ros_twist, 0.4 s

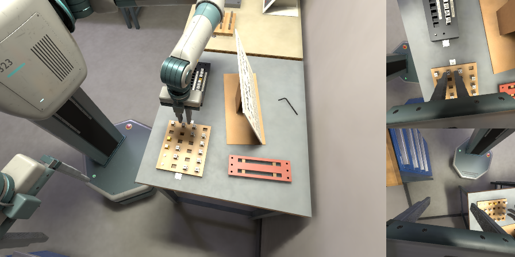R 393 -261 1074, 0 0 -100, 0 100 0, 128. L 473 145 872, 0 0 -100, 97 26 0, 22. Base. Camera 701 -162 1540, -24 38 -89, 89 44 -5

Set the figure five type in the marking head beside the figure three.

right_twist: {linear: {x: 0.000, y: -0.002, z: 0.000}, angular: {x: 0.00, y: 0.00, z: 0.00}}
right_gripper: {position: 0.128}
left_twist: {linear: {x: 0.040, y: -0.207, z: -0.004}, angular: {x: 0.00, y: 0.00, z: 0.00}}
left_gripper: {position: 0.022}
cmd_vel: {linear: {x: 0.000, y: 0.000}, angular: {z: 0.000}}
